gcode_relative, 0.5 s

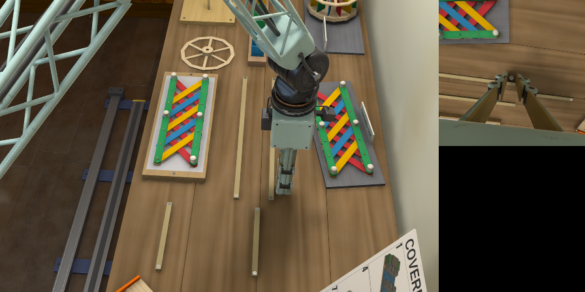R 626 493 50, 0 0 -100, 0 -100 0, 26. Camera 554 -378 1079, -6 68 -73, 100 8 0

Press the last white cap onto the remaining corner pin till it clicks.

G91 G1 X2.2 Y0.6 Z-11.5
